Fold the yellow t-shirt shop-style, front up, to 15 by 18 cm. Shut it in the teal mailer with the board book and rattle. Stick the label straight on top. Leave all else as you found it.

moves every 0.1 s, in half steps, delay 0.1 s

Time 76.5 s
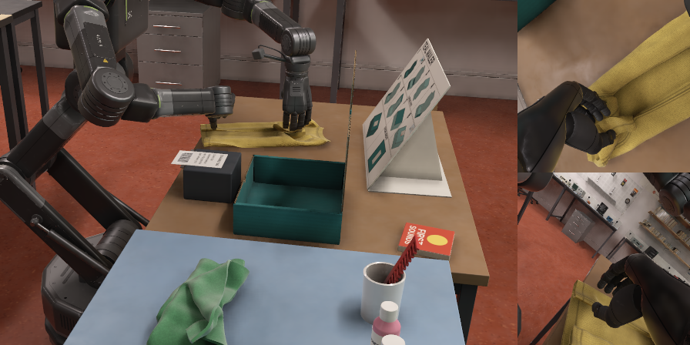C526 R475665677499588548497452588023t515528624i521566625m504565625r487566622l473567609e423618584 L525661675497583555496444583023t515472624i521435626m504435625r488434622l473432609e490595735

R504470473487500500500 L510456515472500500500
R506466475484500500500 L512454524469498499500
R504466476484500500500 L514456527469498499500
R507470477484500500500e507464487 L514464530470500498500e509498578
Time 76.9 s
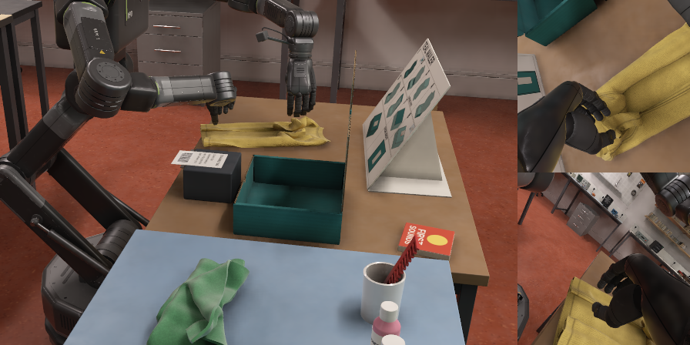C526 R476660672499591540497460591023t515528624i521566625m504565625r487566622l473567609e423613581 L528654678498592539495461592023t515472624i521435626m504435625r488434622l473432609e494594747

R506472479484500500500 L514474530472500497500
R508472478484500500500 L515482531476500499500
R506474479484500500500 L516488533480500501500
R508476481484500500500 L516490536484500500500
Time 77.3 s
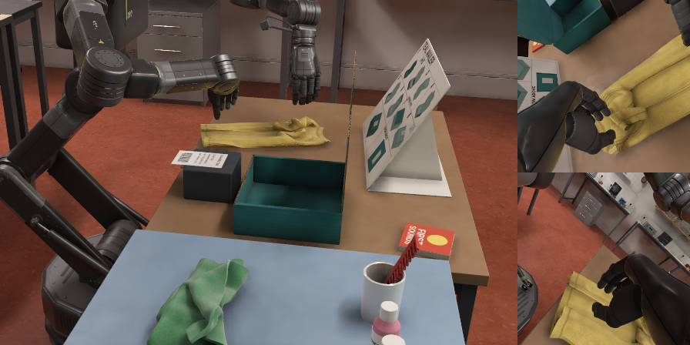C526 R478655666499595530497470595023t515528624i521566625m504565625r487566622l473567609e425606579 L531650683499598521495479598023t515472624i521435626m504435625r488434622l473432609e495595763

R507478484484500500500 L517490540484500500500
R509478485483500498500 L518492545484500500500
R509478485483500498500 L520494548484500500500
R507480487484500500500 L519494546484500500500
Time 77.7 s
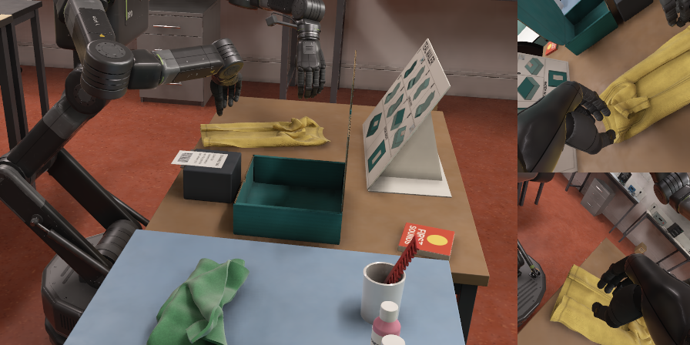C526 R480650661500598517497483598023t515528624i521566625m504565625r487566622l473567609e427601578 L535648692499600509495491599023t515472624i521435626m504435625r488434622l473432609e493598775

R508484488486500501500 L516496546486500498500
R507488492487500500500 L513496538489500499500
R503490495492500499500 L510498528493500501500
R500494497 L504498515496500501500
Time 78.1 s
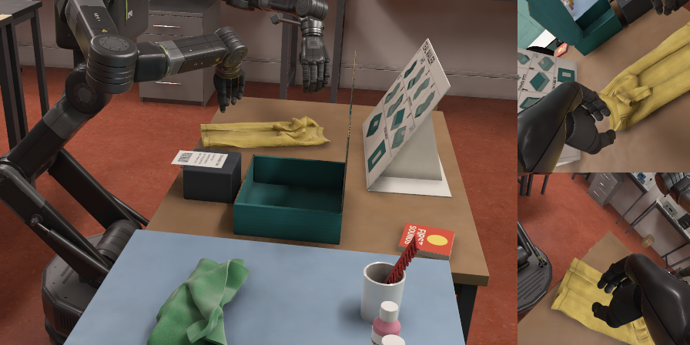C526 R482648659500600509497491600023t515528624i521566625m504565625r487566622l473567609e429599578 L538648699500600501495499600023t515472624i521435626m504435625r488434622l473432609e491600781

L501498507
L498498501
hold
hold
hold
